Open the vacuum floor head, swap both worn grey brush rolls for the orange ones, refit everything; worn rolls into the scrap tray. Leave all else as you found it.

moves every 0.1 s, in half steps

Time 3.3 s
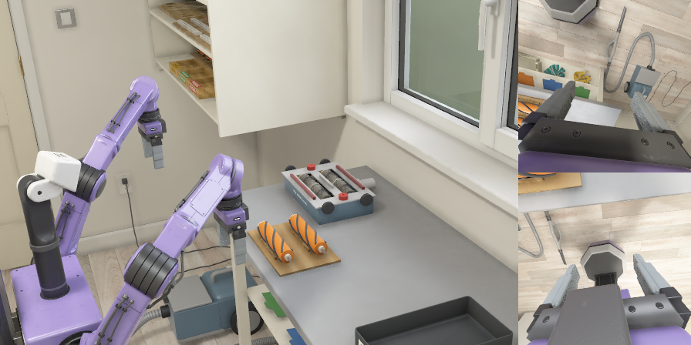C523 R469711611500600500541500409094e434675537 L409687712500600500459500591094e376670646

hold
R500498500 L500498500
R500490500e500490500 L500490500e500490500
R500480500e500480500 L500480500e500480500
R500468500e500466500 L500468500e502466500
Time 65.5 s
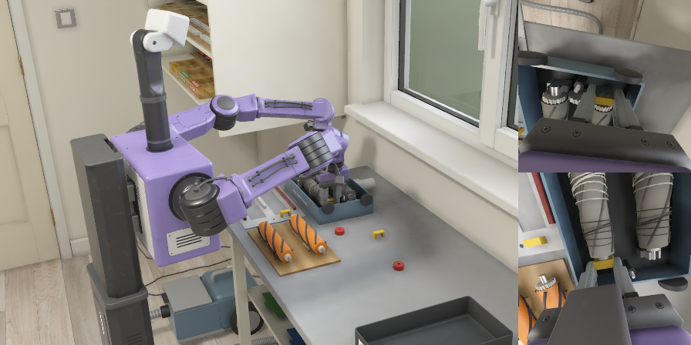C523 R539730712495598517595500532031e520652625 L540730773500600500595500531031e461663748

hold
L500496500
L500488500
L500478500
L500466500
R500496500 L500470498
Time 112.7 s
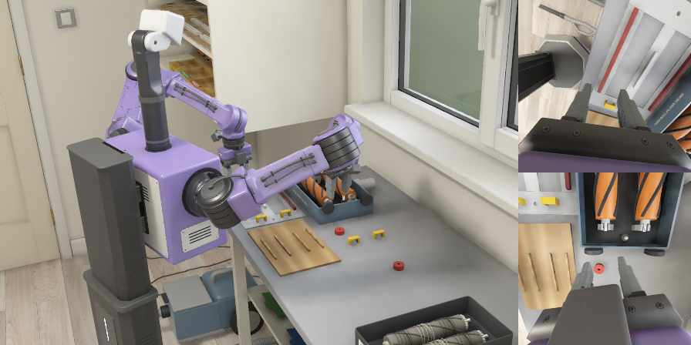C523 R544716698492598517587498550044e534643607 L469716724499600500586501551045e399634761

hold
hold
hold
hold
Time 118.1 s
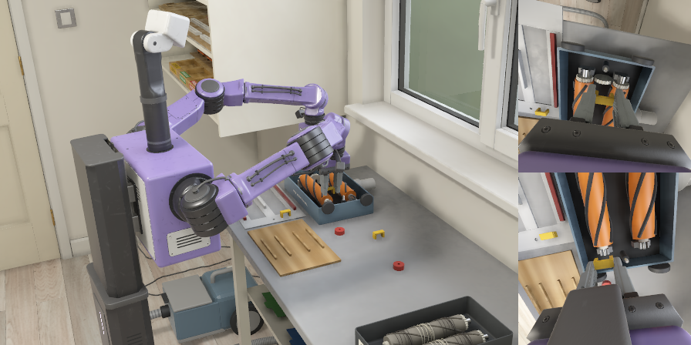C523 R540720711494599515595501531031e520648622 L535716768499600499595502532031e451651755

L553542555
R500508502 L528544529
hold
hold
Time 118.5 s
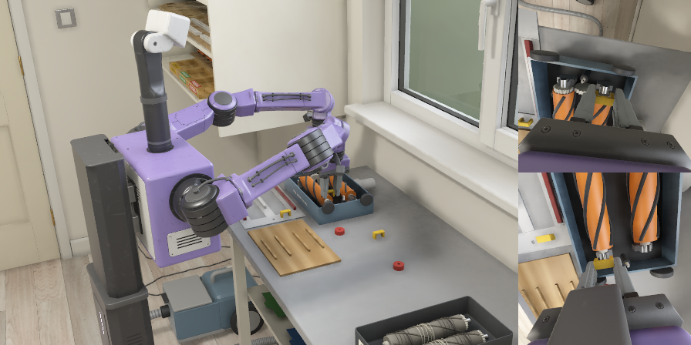C523 R540722711494599516595500531031e520649624 L540722773500600500595500531031e460660748

hold
R500500498
hold
R500506498 L500506500
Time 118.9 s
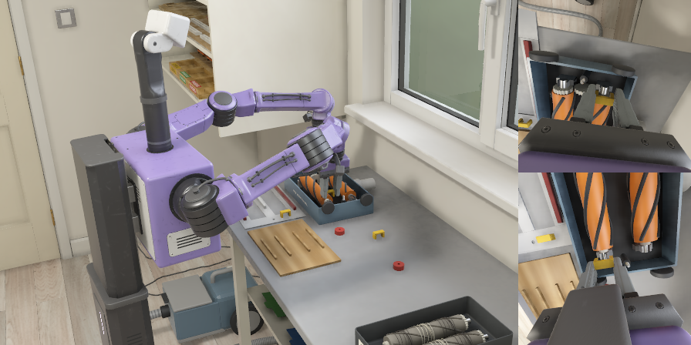C523 R540722711494599516595500531031e520649624 L540722773500600501595500531031e460660748

R500520500 L502518500500498500500
R502536498 L502532498
R502546500 L503540495
R502544500 L503538495
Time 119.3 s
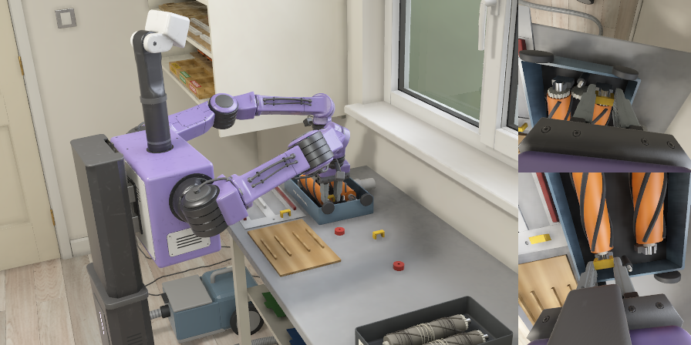C523 R540727711494599516595501531031e521651624 L540727773500600501595500532031e461662748

R500532500 L502524498
R498516502500500498500
R497506505
R496504509 L500502500
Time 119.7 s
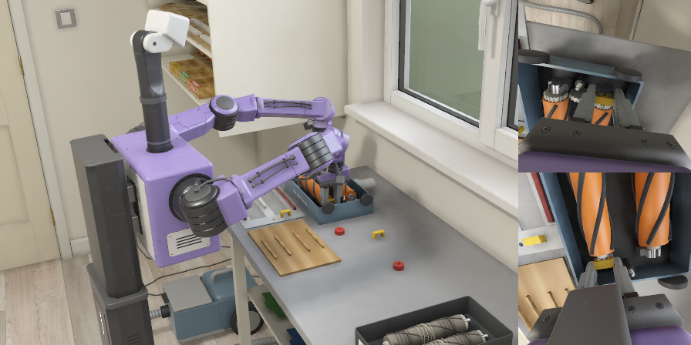C523 R540730711495599516595500531031e521653625 L540729773500600501595500532031e461663748

R497504507 L500508500
R498506502 L500514500
R500512500 L500520500
R500520500 L500526500
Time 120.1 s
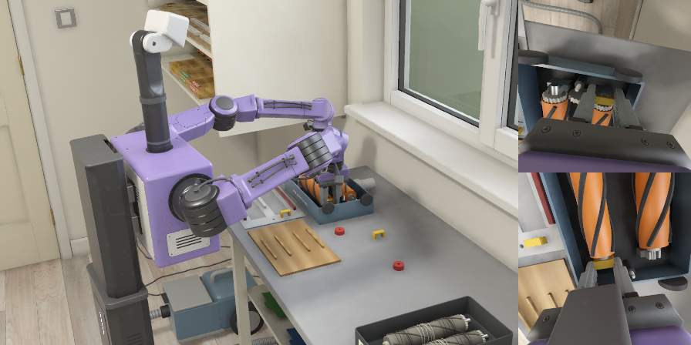C523 R539730712495599516595500531031e520653625 L540730773501600501595499532031e461663748

R500530500 L500536500
R500538500 L500544500
R500540500 L500546500
hold
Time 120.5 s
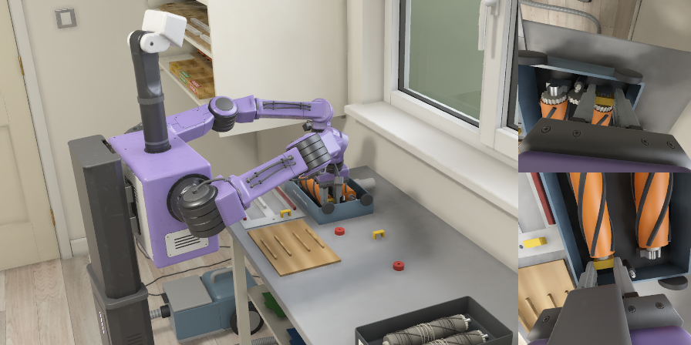C523 R539730712496598518595498531031e520653626 L540730773502600501595498532031e461664748

hold
R500526500 L502528500
R500512500 L502512500
R500504500e500500500 L500504500
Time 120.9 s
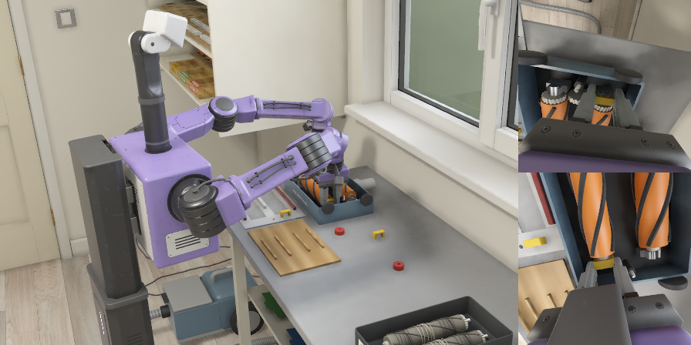C523 R539730712495598517595499531031e520653625 L540730773501600501595499532031e461664748

R500496500e502502498 L500496500
Re502502500
hold
hold
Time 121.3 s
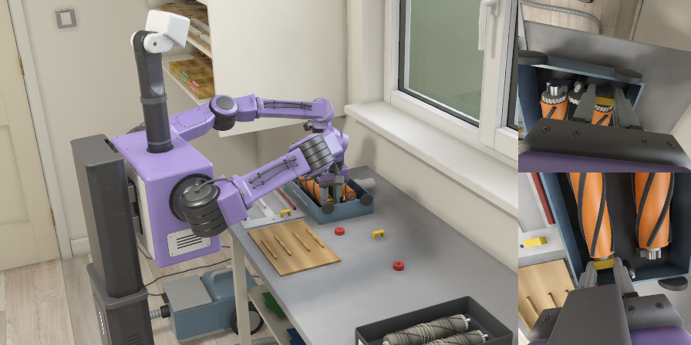C523 R539730712495599516595500531031e521653625 L540730773500600500595500532031e461663748

hold
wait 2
R500498500
R500500500498498500511 L500500498500500502511
hold
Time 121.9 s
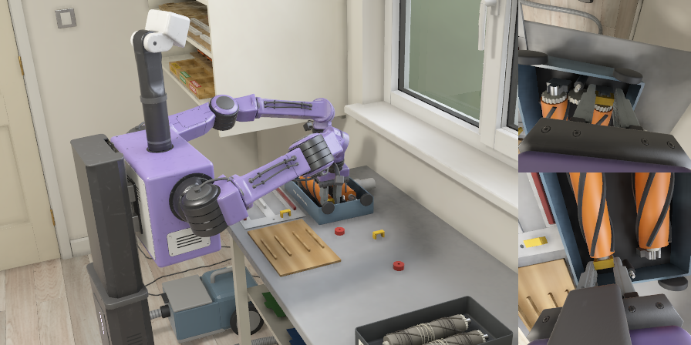C523 R539730712495599516595500531031e521653625 L540730773500600501595500532031e461663748

hold
hold
R500498500 L500496500
R500474498 L500472500
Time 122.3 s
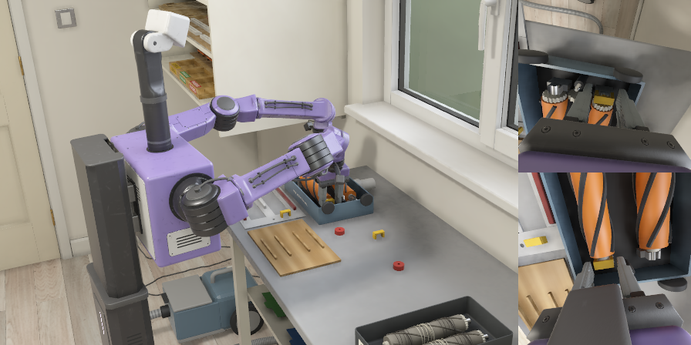C523 R539730712494599515595501532042e521654625 L541730773499600501595500532042e461663747

R503448495 L497444496
R516424479504500499500 L483422475e466446527
R535420457506500501500 L466420448e443430543
R558440430509500502500 L445442417
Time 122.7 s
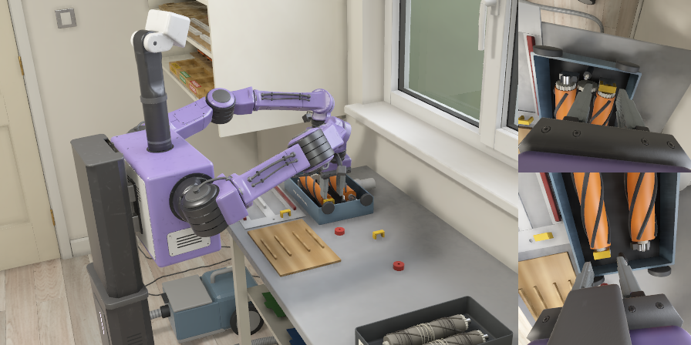C523 R541722711495599516595500532042e521648621 L540722771499600501595500532042e457656751

R575466412511500504500 L432468397500500500503
R585488402513500506500 L425490382498500500500
R586498398513500506503e530516399 L422500378
R586500398513500506500e524522404 L420500377
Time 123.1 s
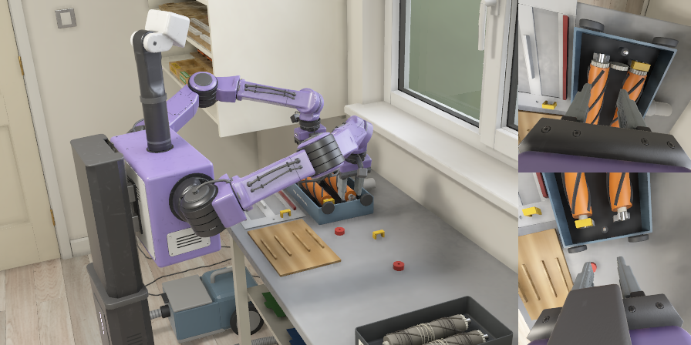C523 R554716695492597524595500532045e526647606 L528716752500600501595499532045e445645758

R586504398513500506500e520528411 L420502379
R582518405511500504500e513534420 L420500379
R573536415511500504500 L420504379
R552554439 L423514384e480478500
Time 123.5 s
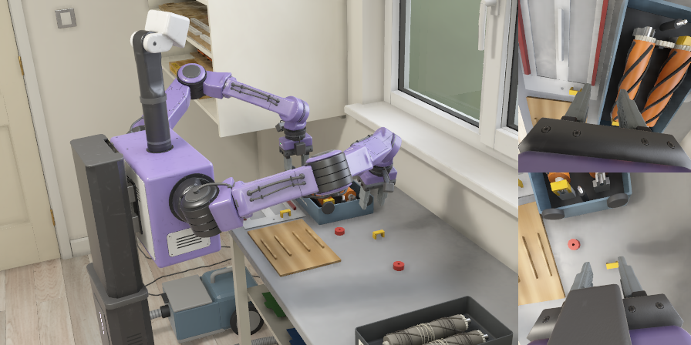C523 R568718679490595530595500532045e529653592 L515716733501600501595499532045e438639759

R530558464 L429528393
R512542486 L449544422
R502524498 L467552453
L486544480
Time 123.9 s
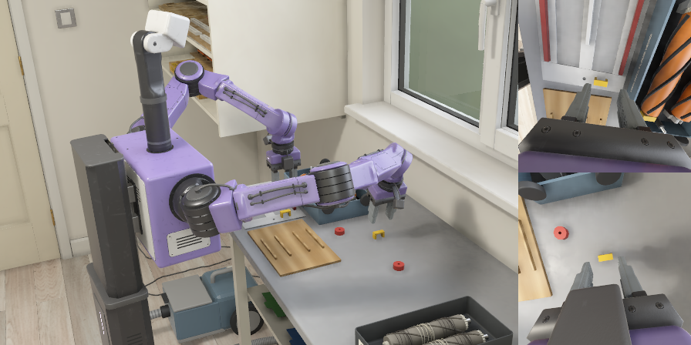C523 R572725674489594532595500532045e530657590 L505721719500600501595500532045e438637758

hold
R500500500
hold
hold
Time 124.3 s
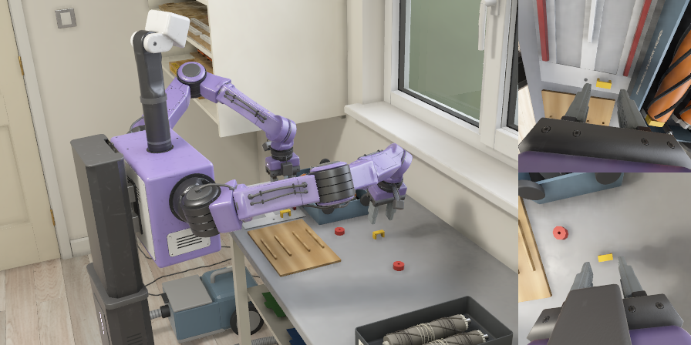C523 R572726674489594532595500532045e530657590 L505725718500600500595500532045e439638758

hold
R500522500 L498522500
R500544500500498500500 L498544500500502500500
R500564500 L496564501e516532507
R500566500 L498566500
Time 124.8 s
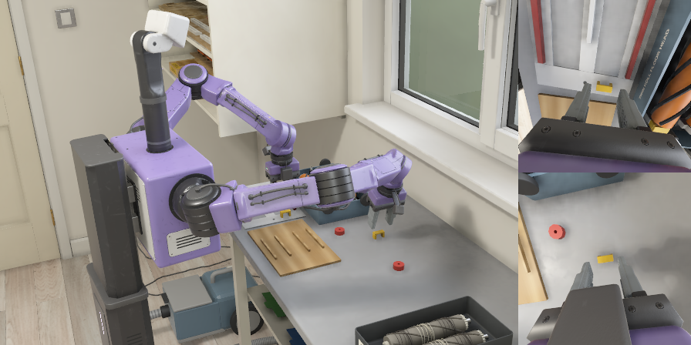C523 R572731674489594532595500533045e530659591 L505730718500600500595500531045e440640759

R500558500 L500556500
R500544500 L500544500
R500526500 L500526498
R500512500
